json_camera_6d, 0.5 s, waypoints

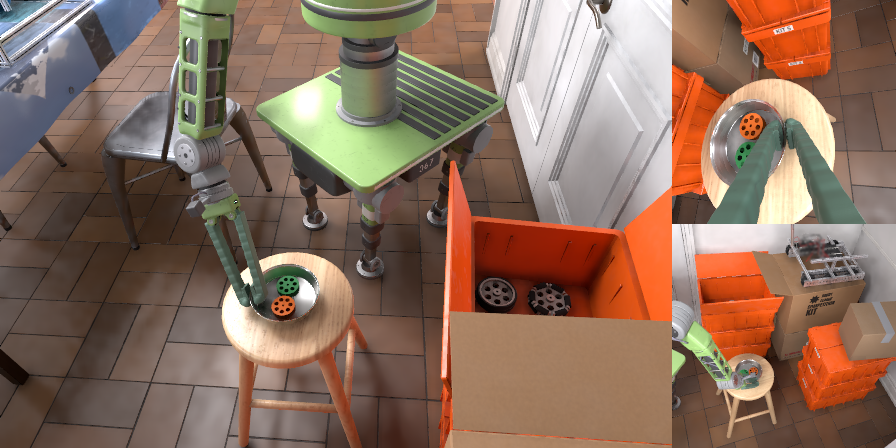R -179 151 1020, 29 93 22, -95 25 19, 4. Camera 1318, -5 -69 -72
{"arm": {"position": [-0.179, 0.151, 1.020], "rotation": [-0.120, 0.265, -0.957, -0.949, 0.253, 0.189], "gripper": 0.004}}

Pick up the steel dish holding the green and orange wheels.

{"arm": {"position": [-0.180, 0.140, 1.006], "rotation": [-0.120, 0.264, -0.957, -0.950, 0.250, 0.188], "gripper": 0.000}}
